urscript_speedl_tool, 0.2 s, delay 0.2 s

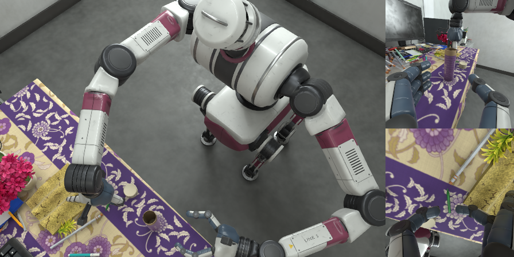R -280 964 234, -5 100 1, -97 -5 22, 26, tips 0 -26 129, 23 102 129, 0 18 131, -23 103 129. L -26 922 137, -95 7 29, 29 0 96, 75, tips 0 47 145, 23 -45 147, 0 -45 147, -23 -45 147. Camera 1757, -1 90 45, 100 1 0

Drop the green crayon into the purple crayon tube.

speedl(in_tool([0.006, 0.000, 0.031, 0.00, 0.00, 0.00]), a=5) # right
rq_move(212) # right
set_thumb([0.000, -0.011, -0.003]) # right
set_index([0.000, 0.000, 0.000]) # right
set_middle([0.000, 0.000, 0.000]) # right
set_ring([0.000, 0.000, 0.000]) # right
speedl(in_tool([0.000, 0.000, 0.001, 0.00, 0.00, 0.00]), a=5) # left
rq_move(103) # left
set_thumb([0.000, 0.000, 0.000]) # left
set_index([0.000, 0.000, 0.000]) # left
set_middle([0.000, 0.000, 0.000]) # left
set_ring([0.000, 0.000, 0.000]) # left
